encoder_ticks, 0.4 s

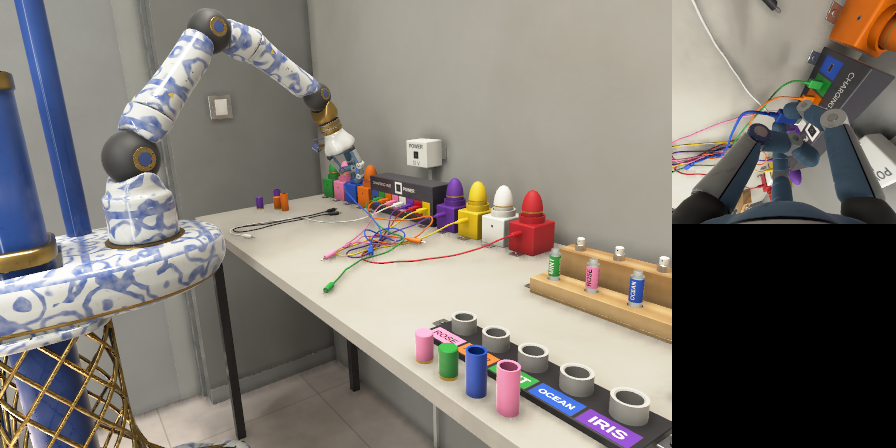R joints -20 36 -10 90 -4 34 28, 649 101 124, 37 -6 -93, 91 -19 37, 20, tips 0 28 102, 12 1 144, -14 1 144. Torso joints 553. Base. Camera -63 -1060 360, 47 85 -26, 86 -50 -7
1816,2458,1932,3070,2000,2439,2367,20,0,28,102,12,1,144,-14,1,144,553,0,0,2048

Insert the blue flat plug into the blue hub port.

1819,2590,1981,2976,1993,2381,2315,5,0,28,102,-10,0,132,9,-1,131,553,0,0,2048
